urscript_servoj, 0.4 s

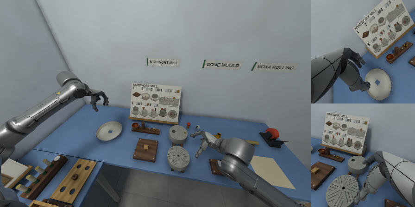R joints 15 48 -38 138 24 -68 75, 514 -148 177, 3 47 -88, 100 0 3, 104, tips 9 -10 133, 26 112 135, 7 113 135, -11 43 71. L joints 26 70 -10 115 65 -81 27, 606 447 308, -6 1 -100, -99 15 6, 59, tips 13 -15 134, 25 -93 136, 6 -87 135, -11 -43 71. Torso joints 782. Base. Camera 141 15 716, 80 13 -59, 16 -99 0
servoj([0.2648, 0.8385, -0.6555, 2.4001, 0.4182, -1.1939, 1.3008]) # right
rq_move(0) # right
set_thumb([0.009, -0.010, 0.133]) # right
set_index([0.026, 0.112, 0.135]) # right
set_middle([0.007, 0.113, 0.135]) # right
set_ring([-0.011, 0.043, 0.071]) # right
servoj([0.4559, 1.2179, -0.1785, 2.0098, 1.1370, -1.4192, 0.4698]) # left
rq_move(110) # left
set_thumb([0.013, -0.015, 0.134]) # left
set_index([0.025, -0.093, 0.136]) # left
set_middle([0.006, -0.087, 0.135]) # left
set_ring([-0.011, -0.043, 0.071]) # left
set_torso([0.782])
set_base([0.000, 0.000, 0.0000])

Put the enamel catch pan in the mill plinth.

servoj([0.1468, 0.8126, -0.6710, 2.3478, 0.3442, -1.0393, 1.2813]) # right
set_ring([-0.012, 0.043, 0.072]) # right
servoj([0.5315, 1.0712, -0.3365, 1.7427, 1.0685, -1.2862, 0.2445]) # left
rq_move(185) # left
set_thumb([0.015, -0.030, 0.134]) # left
set_index([0.025, -0.075, 0.136]) # left
set_middle([0.006, -0.069, 0.135]) # left
set_base([0.000, 0.000, -0.0002])
